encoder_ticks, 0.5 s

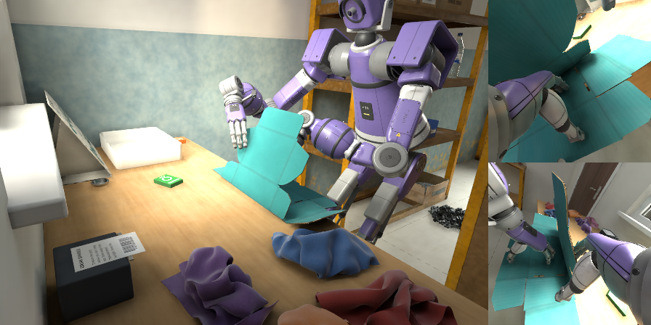R joints 55 34 -13 106 74 -86 -27, 486 -147 867, -7 19 -98, 51 85 13, 87, tips 15 -3 125, 20 101 125, 4 97 126, -13 97 122. L joints 55 13 -65 112 -6 -95 65, 421 -44 750, 2 0 -100, -100 1 -2, 96, tips 15 6 123, 21 -108 122, 3 -111 120, -13 -113 119. Torso joints 383. Base. Camera 1041 740 1155, -50 -80 -33, -85 53 2
2671,2432,1903,3249,2888,1072,1739,87,15,-3,125,20,101,125,4,97,126,-13,97,122,2675,2194,1307,3327,1974,967,2786,96,15,6,123,21,-108,122,3,-111,120,-13,-113,119,383,0,0,2048

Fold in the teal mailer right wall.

2562,2349,1991,3027,3060,1201,1392,86,15,-3,125,22,97,126,4,97,126,-13,98,122,2673,2193,1316,3307,2006,975,2777,96,16,16,120,21,-110,122,4,-111,122,-13,-113,119,383,0,0,2048
